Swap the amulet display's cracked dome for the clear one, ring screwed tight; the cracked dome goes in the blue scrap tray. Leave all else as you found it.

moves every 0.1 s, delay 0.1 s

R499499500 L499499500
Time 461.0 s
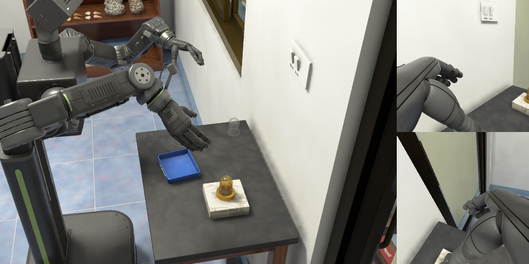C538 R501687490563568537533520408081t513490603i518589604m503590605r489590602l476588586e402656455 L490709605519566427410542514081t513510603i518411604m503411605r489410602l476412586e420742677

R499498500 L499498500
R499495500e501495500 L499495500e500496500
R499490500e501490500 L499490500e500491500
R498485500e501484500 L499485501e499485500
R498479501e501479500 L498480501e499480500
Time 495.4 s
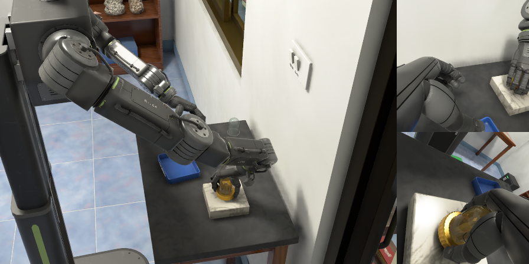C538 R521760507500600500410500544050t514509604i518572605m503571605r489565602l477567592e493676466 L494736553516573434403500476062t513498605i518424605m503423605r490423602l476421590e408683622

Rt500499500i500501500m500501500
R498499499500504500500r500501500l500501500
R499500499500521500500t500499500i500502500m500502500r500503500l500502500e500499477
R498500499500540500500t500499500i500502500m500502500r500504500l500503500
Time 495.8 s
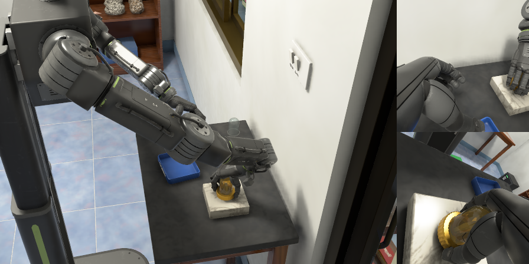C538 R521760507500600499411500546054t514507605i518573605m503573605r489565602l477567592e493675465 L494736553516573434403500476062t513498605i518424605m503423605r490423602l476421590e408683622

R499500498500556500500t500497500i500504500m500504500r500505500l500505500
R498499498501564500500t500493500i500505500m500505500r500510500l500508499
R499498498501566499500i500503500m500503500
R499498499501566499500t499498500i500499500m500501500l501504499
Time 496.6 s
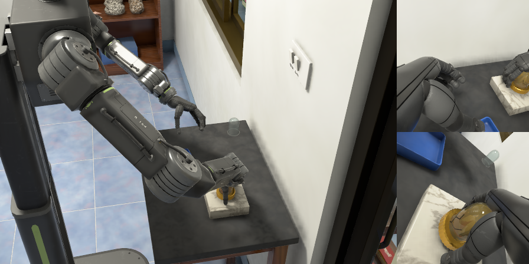C538 R521761507500600497518503598063t513501605i518577605m503577605r489577602l477577591e486674435 L494736553516573434403500476062t513498605i518424605m503423605r490423602l476421590e408683622

R498498502502554499500e447542494
R501498500501559498500
R503498498500564497500
R503499496500567497500
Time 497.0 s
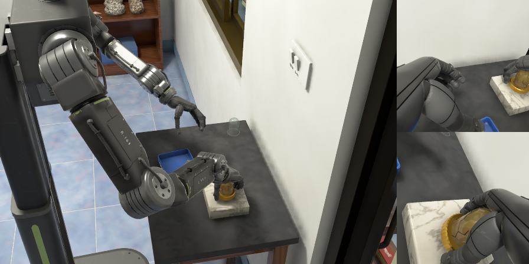C538 R520760508498600500570502572063t513502605i518576605m503577605r489577602l477577591e472685432 L494736553516573434403500476062t513498605i518424605m503423605r490423602l476421590e408683622

R502500496499569497500e448540547
R500500496499569498500e458533556
R499500497499569498500e470525564
R499500498499568499500
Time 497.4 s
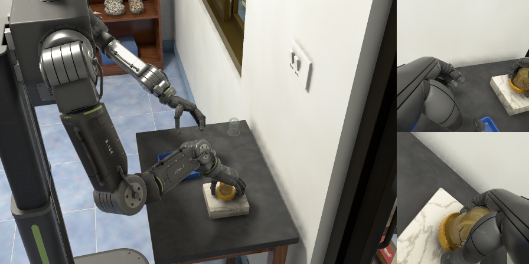C538 R521760508499600501600501505063t513502605i518576605m503577605r489577602l477577591e455699444 L494736553516573434403500476062t513498605i518424605m503423605r490423602l476421590e409683622

R500498499499566498500e478512582
R498499499498549499500e480506570
R496500499498529500500
hold
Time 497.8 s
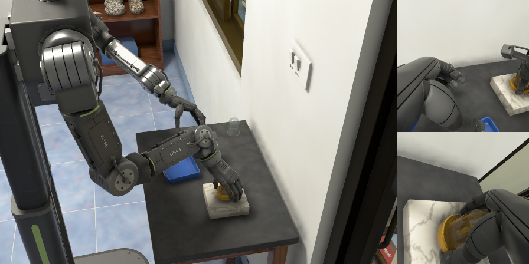C538 R522760507500600501582500442063t513501605i518576605m503577605r489577602l477577591e447704467 L494736553516573434403500476062t513498605i518424605m503423605r490423602l476421590e409683622

hold
hold
hold
Rt500505500i500495500m500495500r500495500l499492501
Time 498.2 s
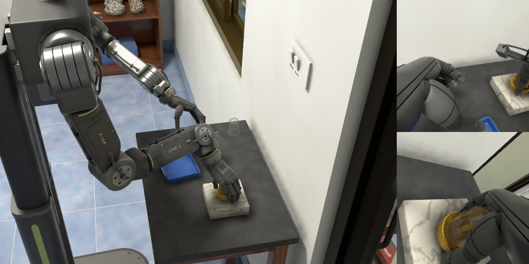C538 R521760507500600500578500438063t513501605i518576605m503577605r489577602l477577591e446704472 L494736553516573434403500476062t513498605i518424605m503423605r490423602l476421590e408683622

Rt500511500i500489500m500489500r500489500
R499500500500499500500t500505500i500498500m500499500r500494500l500497501
R499500499t500515499i499493500m500498499r500495500l500499500
Rt502527496i499487499m500496499
